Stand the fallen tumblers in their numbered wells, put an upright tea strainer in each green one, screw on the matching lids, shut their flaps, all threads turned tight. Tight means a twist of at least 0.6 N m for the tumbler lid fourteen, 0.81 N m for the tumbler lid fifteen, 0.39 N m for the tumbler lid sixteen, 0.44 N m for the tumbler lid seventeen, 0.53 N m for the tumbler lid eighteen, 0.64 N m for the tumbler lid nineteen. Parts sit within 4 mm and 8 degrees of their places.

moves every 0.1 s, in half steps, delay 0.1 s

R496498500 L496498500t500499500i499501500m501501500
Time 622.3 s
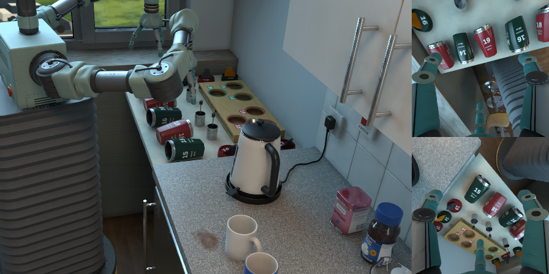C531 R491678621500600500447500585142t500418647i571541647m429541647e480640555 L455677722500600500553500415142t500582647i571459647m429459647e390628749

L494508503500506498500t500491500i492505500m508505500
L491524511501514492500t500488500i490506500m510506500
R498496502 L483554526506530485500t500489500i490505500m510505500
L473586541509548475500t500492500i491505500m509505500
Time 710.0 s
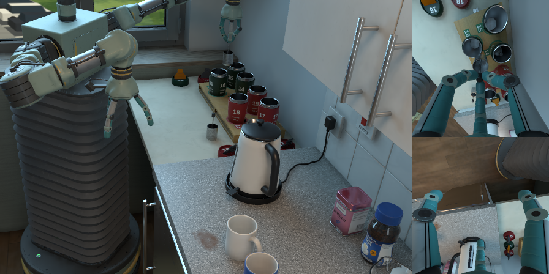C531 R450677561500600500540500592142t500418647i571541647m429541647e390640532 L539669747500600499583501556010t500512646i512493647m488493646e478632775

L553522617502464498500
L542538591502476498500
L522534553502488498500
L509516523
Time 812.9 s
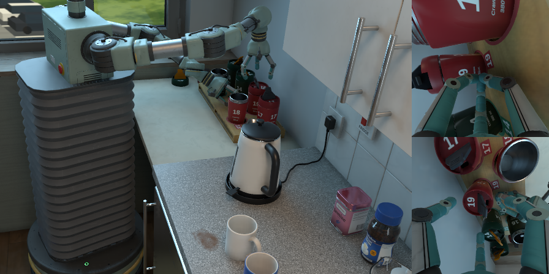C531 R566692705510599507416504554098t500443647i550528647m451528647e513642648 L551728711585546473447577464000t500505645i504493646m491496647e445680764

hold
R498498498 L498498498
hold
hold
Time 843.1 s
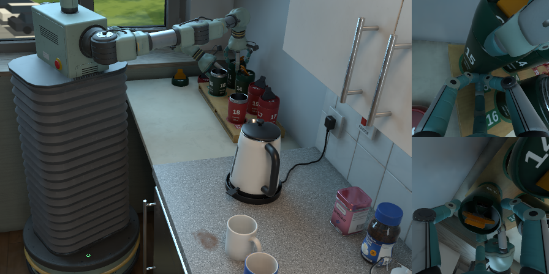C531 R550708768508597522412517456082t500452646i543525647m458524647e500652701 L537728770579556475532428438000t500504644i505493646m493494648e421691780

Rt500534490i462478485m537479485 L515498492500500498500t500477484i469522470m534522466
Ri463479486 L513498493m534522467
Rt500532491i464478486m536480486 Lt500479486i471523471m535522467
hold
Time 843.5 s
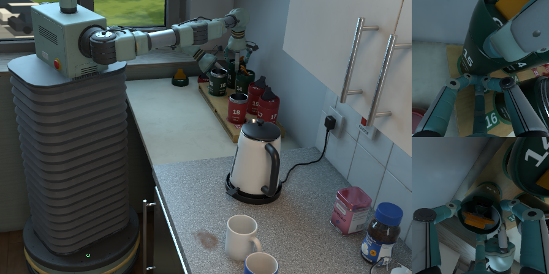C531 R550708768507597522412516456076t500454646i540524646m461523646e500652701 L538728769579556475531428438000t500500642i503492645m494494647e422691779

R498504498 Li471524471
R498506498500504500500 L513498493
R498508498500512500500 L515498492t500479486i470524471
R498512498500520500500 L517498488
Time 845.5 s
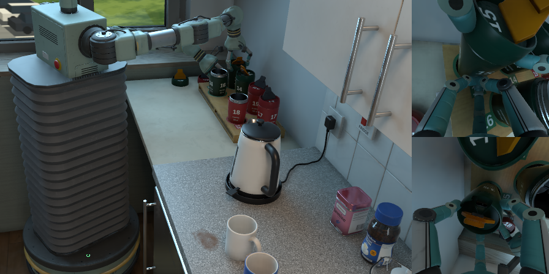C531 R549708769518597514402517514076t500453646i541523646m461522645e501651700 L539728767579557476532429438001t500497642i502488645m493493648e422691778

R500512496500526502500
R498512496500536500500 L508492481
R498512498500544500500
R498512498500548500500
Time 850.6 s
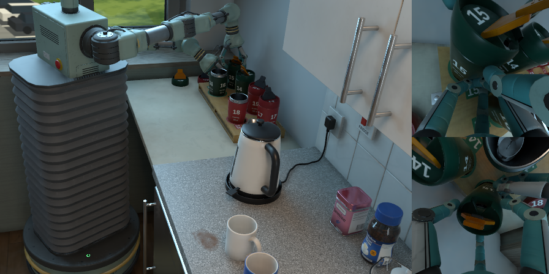C531 R550709769522598497442515580083t500450646i544524646m457524646e486653721 L537726766579556475531428438006t500492641i496483646m493504648e419692783

R489494493t500493500i507505500m491505500 L451494523e464522536
Rm494504500e502502498 L475506525e484512512
R491490491i502502501m497502501 L495514524e503504494
R491480491m500501501e505494494 L504516517
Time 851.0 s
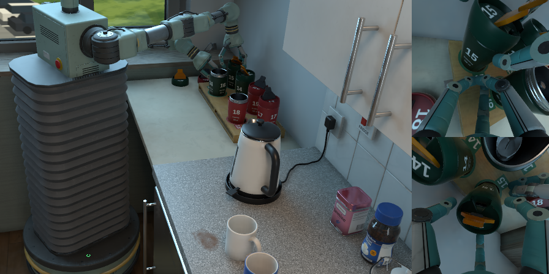C531 R549708770522597496442516580098t500443646i550529646m450528646e485653721 L531727771579556475531428438002t500496642i500487648m490505647e414695788

R489460491e500484500 L505510509
R485434492 Lt500502501i495515493m515498494
R483420490500498500500e485466510 Lt500502501i495514494m514497495
R481416492500492500500e494460499 Lt500504502i497513495m513497496
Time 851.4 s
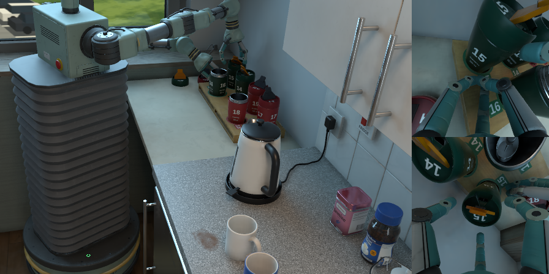C531 R549699770522597497442516580098t500443646i550529647m450529647e485648721 L533729772579556475531428438002t500497642i500488647m490506647e415696787

R481426490500480502500e510458481 L494496499t500506503i501511498m510495498
R485438488500458504500e524460470 Lt500507503i501510498m510494498
R492452485499432508500e524470467
R501466478499408508500e536476452 Lt500506502m511494497
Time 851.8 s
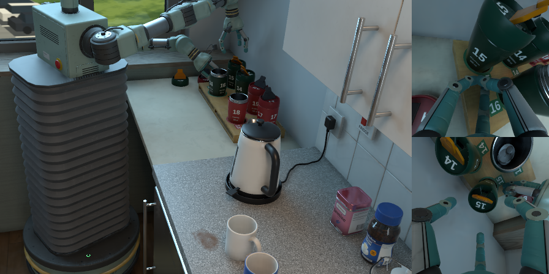C531 R547688769520598501425515565098t500443646i550529647m450529647e487640717 L532729772579556475531428438001t500498642i500489648m490506647e415696787

R503480474499392506500 Li500509497
R503500472502384502500 Lm511494497
R499516476504384500500 Lt500506503i500508498
R496528483506392497500
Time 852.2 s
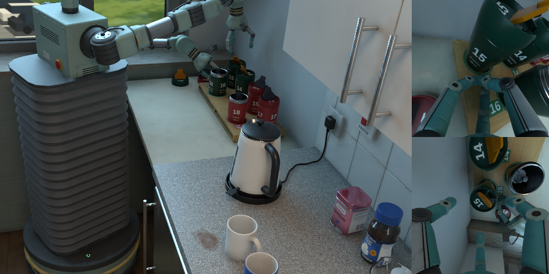C531 R549686766513598513401512502098t500443646i550529647m450529647e497637703 L532729772579556475531428438000t500499641i500489647m490507646e415696787

R495530491507410495500 Lt500506503i500507499
R494522497507434495500 Lt500506503
R494514499504460496500
R492506499502480498500 Lt500507503i501506499
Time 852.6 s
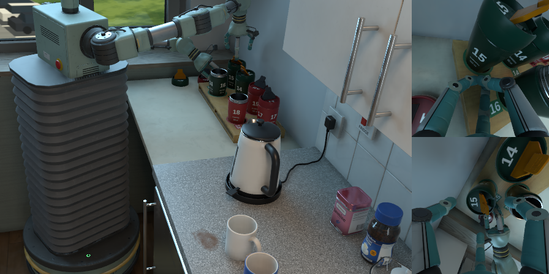C531 R549691765507597521410516458098t500443646i550529647m450529647e501640696 L533729772579556475531428438000t500500641i500490647m490507646e415696787

hold
R494496497
Li501505499
hold
R494500499 Lt500507503i499500499m508497498
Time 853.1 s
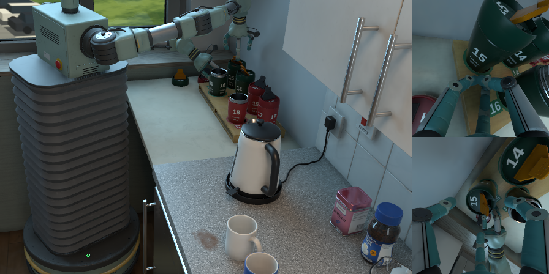C531 R549692765507597522412516456098t500443646i550529647m450529647e501640696 L532729772579556475531428438000t500500640i500490647m490507646e415696787

R496508502 Lt500513504i504497501m503495499
R496520504 L496496500t500519504i511493501m497491500
R497532506 Lt500521505i514492502m494487501
R499542508 L498496500i513499501m495490500
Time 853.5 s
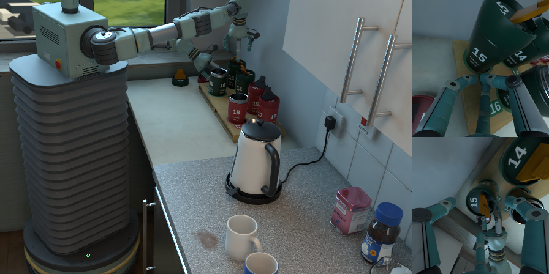C531 R549695766507597522412516456098t500443646i550529647m450529647e501642697 L533729772579556475531428438015t500517644i508485648m488501646e415695787

R499548510 L498496500t500505501i508503500m498491500
R497546510t500505501i497498500m504498500 Lt500503500i497509499m507498500
R495544506 L496496502t500502500i495506499m506498500
R496536504t500504500i496498500m504498500 L496496500t500501501i495505499m505501500
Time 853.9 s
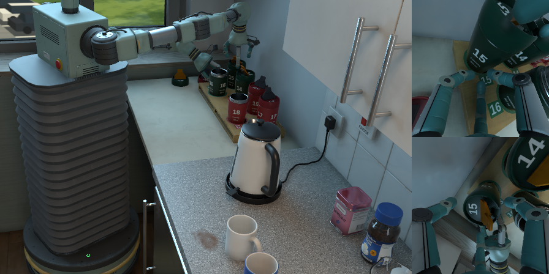C531 R550704768507597522412516456093t500447647i548528647m453527647e500648700 L533729772579556475531428438018t500523645i512490648m489494647e415695786

R494526501i496498500m504498500 L498494498t500501501i495504499m504502500
R494514499i496498500m504497500 L502496496t500500501i496504500m504502500
Rt500504500i496498500m504497500 L511496493t500499501i496503500m504502500
R494502495t500505500i496498500m504497500 L519496490t500498501i496503500m504502500
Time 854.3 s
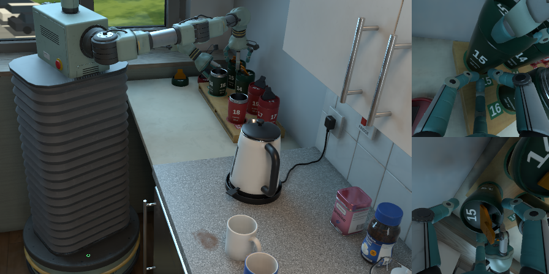C531 R550708769507597522412516456085t500449646i544525647m456525647e500650701 L534729772579556475531428438011t500524646i508495647m493496647e417695785

R494502495t500505500i500500499m500501500 L527496489t500497500i496503499
R495504493t500505500i501500500m499501500 L527496489t500497500i496502499
R494506495t500510499i489493498m512494498 L527498495t500499502m503501499
R496506498t500523496i473485494m527484493 L524500499
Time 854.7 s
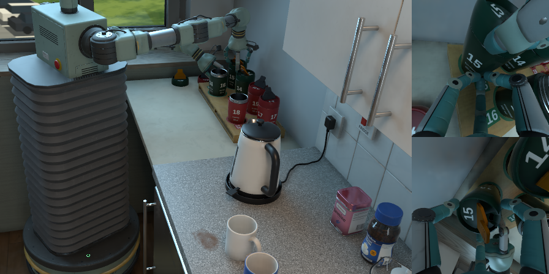C531 R550708768508597522412517456081t500449647i542524647m459524647e500651701 L537728769579556474530428438003t500514643i504494647m492497648e421692780

Rt500535491i462478485m538478485 Lt500503504
Rt500536490i465480486 L519502506t500504504i500505499
R500506500m534481486 Lt500504505
Rt500534490 Li501506500
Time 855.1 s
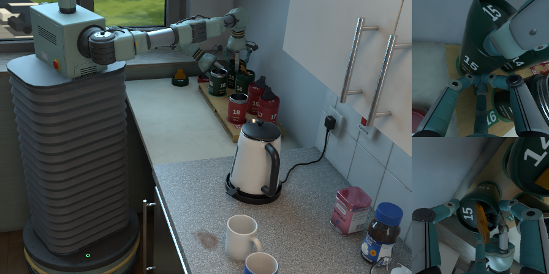C531 R549708768507597522412516456075t500451646i538522646m462522646e500651702 L538728769578556473530428438001t500508641i502492647m492498648e422691778

Rt500534491 Lt500505505
R502506498 Lt500504505
R502510498500502500500 L521502508
R502514498500504500500 L521502506
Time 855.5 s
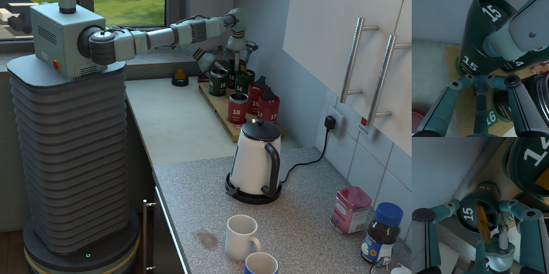C531 R549708768507597522412516456075t500451646i538522646m462522646e500651702 L538728769578556473530428438000t500506642i502492647m491498648e422691778

R502516498500508500500 L524502505t500504505
R504518498498512502500i466479486m533479486 L524500501t500504505
R504518498498520502500 L522502499
R504518498498526502500 L521502494t500504505
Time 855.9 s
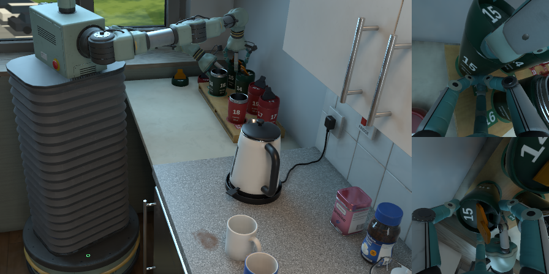C531 R549708768509597521409517462075t500451646i540521646m463523646e500651702 L538728768578556474531428438000t500503641i501490647m491496649e423690778

R504518498500532500500 L519504492t500504505
R504518498500536500500i464481486m530477487 L517502488t500504505
R504518496500540502500 L518502486t500504505i503508500
R504518496500538502500 L516502482t500506503i499511497m510505495
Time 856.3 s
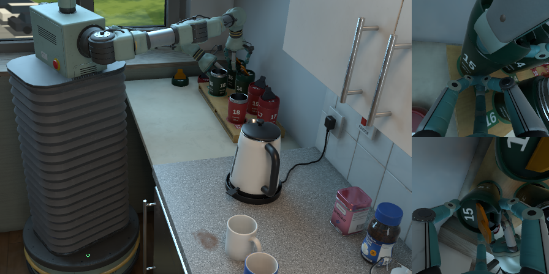C531 R549708769513597520403517480075t500452646i541521646m464523645e501650700 L538728769579556475532428438000t500500642i501489647m490495649e423691778

R504518496498530502500i462481486m529475488 Lt500503501i494514494m514508492
R502518496498524500500 Lt500502501i493515494m516509491
R502518496498520500500i462482486m531478487 Li493515494m517509491
R503518494500518500500 Lt500501502i492516493m518509490
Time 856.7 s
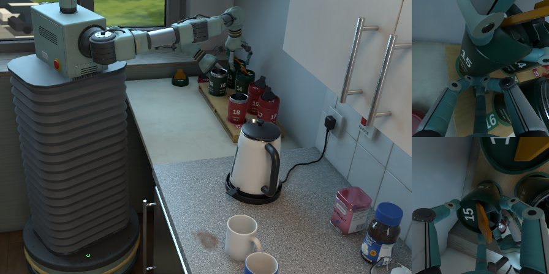C531 R549708769515597517402516493075t500452646i542520646m465524645e501650700 L538729768579557475532428438000t500499641i500489646m490495649e423691778

R505518494500518500500 L510494485t500500501i491516492m519510489
R505518494500518500500 Lt500499501i490517491m520511488
R505518494498518500500 Lt500499500i489517490m521511487
R503518494498518502500t500531491m529475487 Lt500498500i488518490m522512486
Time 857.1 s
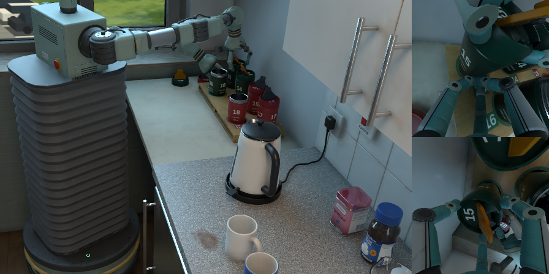C531 R549708769516597517401516501075t500453646i543520646m467526645e501650700 L538729768579557476532429438000t500498641i500489646m490496649e422691778

R503518494498518502500 Lt500497499i487519488m523512485
R503518492500520500500 Lm524513484
R503518492500518500500 Lt500496498i486520486m525513483
R503518492500522500500 Li485520486m526514482
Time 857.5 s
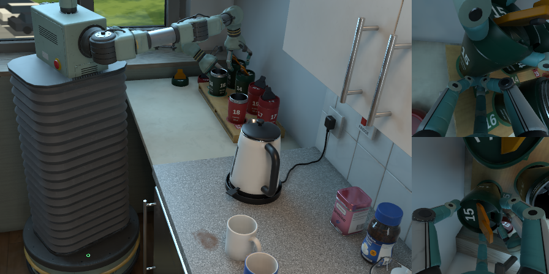C531 R549708769518597515402516509075t500453646i543521646m467526645e501649700 L539729769579557476532429438000t500498641i499489646m490496649e422691778

R503518494498530500500 Lt500495497i484521485m527514481
R503518494498538500500 Lt500496498i485520486m527513482
R501518494498542500500t500531492i460482486m529474487 Lt500495498i484521485m527513481
R501518494500544502500 Lt500494497i484521484m528513480
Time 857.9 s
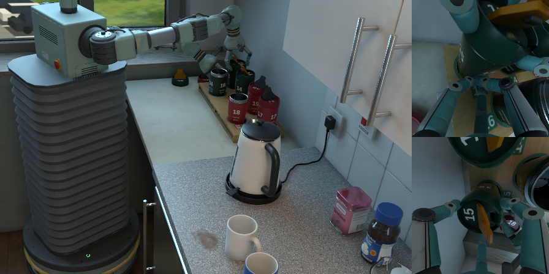C531 R549708769520597512405516527075t500453646i542521646m466525645e499649702 L539729767579556475532428438000t500498640i498489646m490498649e423691778

R501518494498544500500 Li483522483m529513479
R503518494498540500500 Lt500493496i482522482m530513478
R503518494498530500500 Lt500492496i481523481m531514477
R501518494500520502500 Lt500491495i481523480m532514476
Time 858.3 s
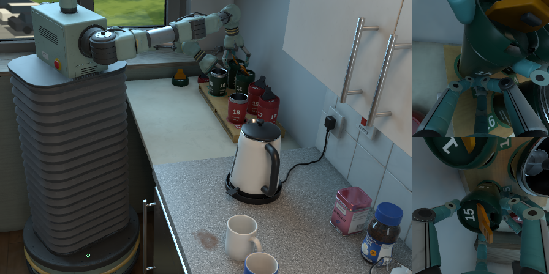C531 R549708769522597507413516547075t500453646i542522646m466525645e497649706 L539729768579556475532428438000t500498640i498489646m490499649e423691778

R501518494500512500500 Lt500492495i482522481m531514477
R501518494498510500500 Lt500499499i489518489m524510485
R501518494498510500500 Lt500505503i497513496m515505492
R501518494498510502500i462480486m531477487 Lt500509504i502509499m510502495
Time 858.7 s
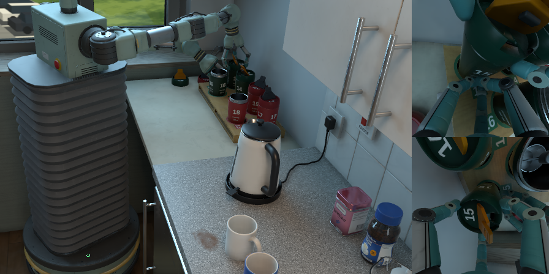C531 R549708769522597506416516552075t500453646i542522646m465525645e497649707 L539729768579556475532428438000t500498640i498489646m490499649e423691778

Lt500507503i499510497m513504493
R501518492500506500500 Lt500497498i486518486m526511482
Lt500487492i475524473m537517469
L505494491t500486491i474525472m538517467
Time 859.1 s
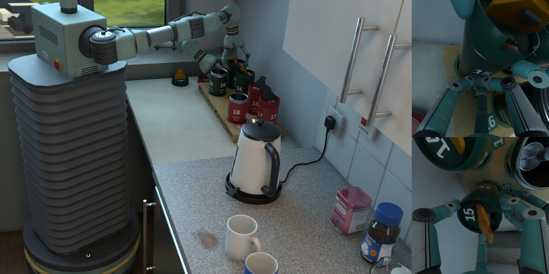C531 R549708769522597506417516554075t500453646i542521646m466525645e497649707 L539729767579556475532428438000t500499639i496490644m491501648e423691777

Lt500486491i476525472m538516466
L505496494t500488493i479525475m536514469
L509496493t500492496i484523481m532511475
L513496491t500496499i488521486m528508481
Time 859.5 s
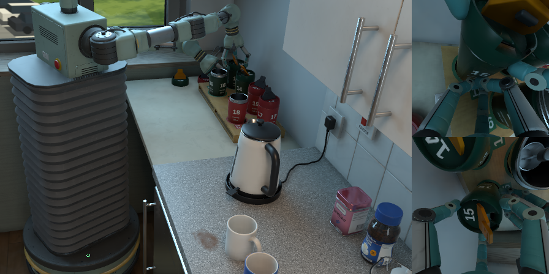C531 R549708769523597506417516554075t500453646i542521646m466525645e497649707 L540729767579556475531428438001t500496638i493489643m492503647e423691777

L517496490t500499502i493520491m523505486
L519496488t500503504i497517495m518502490
L521496488t500507507i502514499m513499495
L521496488m512500495
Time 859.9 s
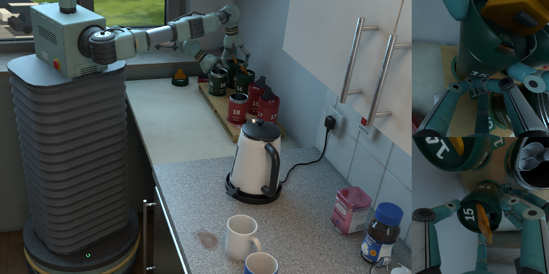C531 R549708769523597506417516553075t500452646i541521646m465525645e496650707 L540728766578557475532428438003t500495637i496487645m491502647e425689775

L521498488
L521498488
Lt500509507
hold
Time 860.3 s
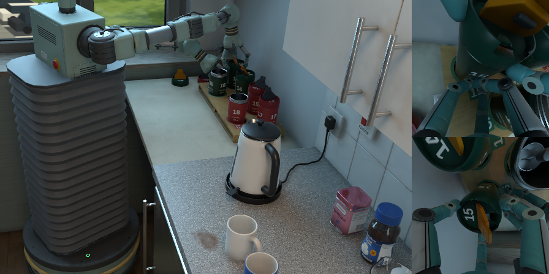C531 R549708769523597506417517553075t500452646i541521646m465525645e496650707 L540728766578557475532428438004t500494637i496486645m491501648e425689774

hold
R502518496498508502500
R502518496498512502500
R503520494498520502500
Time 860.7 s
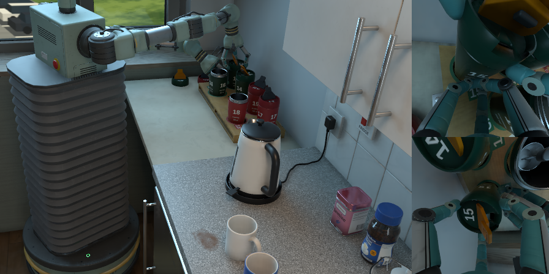C531 R549708769523597505418517555075t500452646i542521646m465525645e496650709 L540729766578557475533428438004t500494637i495485645m492501648e426689773

R501518494500526502500
R501518494500532502500
R501518494498532502500
R504502496500496500500i460484486m529475487
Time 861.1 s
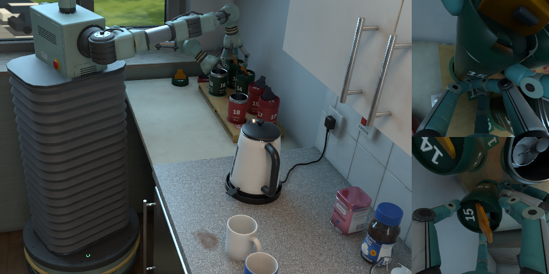C531 R549708769524597503426516565075t500452646i543519646m468527645e494651711 L540729765578557475532428438004t500494637i495485645m492501648e426689774

hold
hold
hold
hold
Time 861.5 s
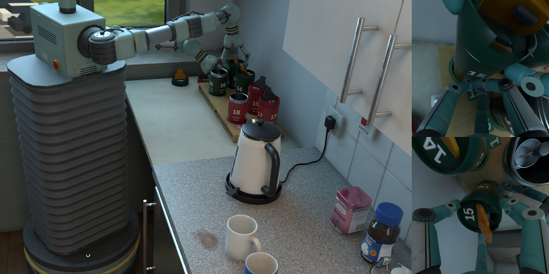C531 R549708769523597505421516560075t500452646i541521646m466525645e495650709 L540729765578557475532428438004t500494637i495485645m492501648e425689774

R500502500t500525495i471486492m524482492 L512492497t500509507i500515497m511503494
R498500498t500509499i489495499m508494499 L502488500t500511508i503513499m508501496
R496498498t500499500i500501500m499500500 L485482504t500515508i509509500m501497498
R494498495t500498500i502501500m499501500 L467478506t500518509i514506502m496494499
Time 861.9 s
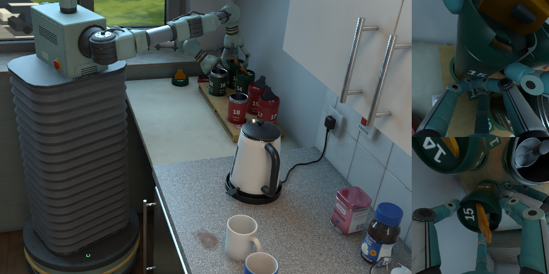C531 R550708769523597504422515560078t500451646i543522646m464525646e496649708 L540728766578557475532428438002t500496638i497486645m491502648e423691777

R493496495t500497500i502501500m498501500 L450472510t500518508i514505502m496494499
R493494495t500496500i503502500m497502500 L440476511t500514506m500493499
R493494493t500493500i506505501m488504501 L447480510t500507503i505502501
R495498491t500496500i505506501m486503501 L459486505t500501501i503502500
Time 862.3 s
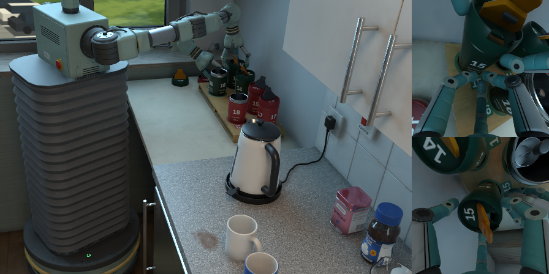C531 R550708769523597504422516561088t500446646i547524646m460528646e497648707 L532725768579556475531428438011t500514646i510492647m488494646e414694788

Ri503504500m491501500 L476492501
Ri500501500m497499500 L488496501
R494498495
hold
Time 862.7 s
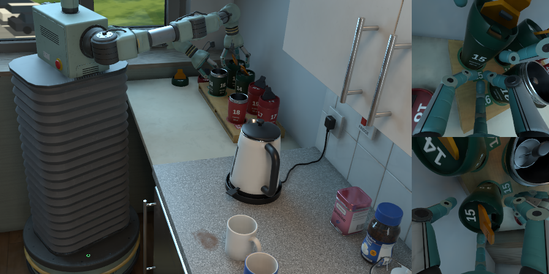C531 R550708768523597504422516561097t500444646i549528646m451529646e497648706 L529724769579556475531428438011t500514647i512494647m488494646e412695791

hold
R494496497t500505500i496498500m504497500
R496496500t500511500i490495500m510494500
Rt500508500i490495500
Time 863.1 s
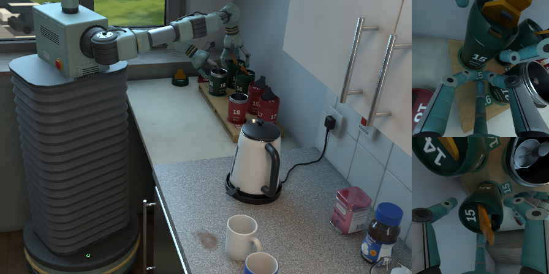C531 R550708769523597504422516561088t500449646i545526647m455526647e497648706 L529724769579556475531428438011t500514647i512494647m488494646e412695791

Rt500502500i498499500m502499500
Rt500503500i496498500m504498500
Rt500515498i480489496m519489496
Rt500527494i466481489m533481489
Rt500530491i461478485m538478485
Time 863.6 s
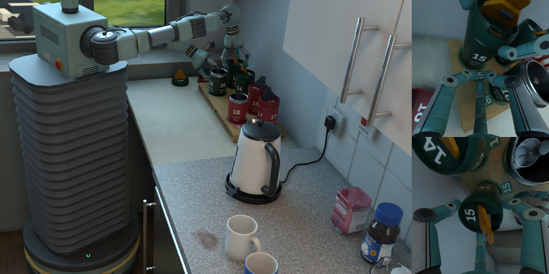C531 R550708769523597504422516561078t500454646i542524646m460523646e497648707 L529724769579556475531428438011t500514647i512494647m488494646e412695791

R494492497t500526493i466481489m533481488
R494490497t500521495i472484492m527483491
R490488497t500517497i476486495m523485494 L496496498
R488492497t500514498i480488496m519487496
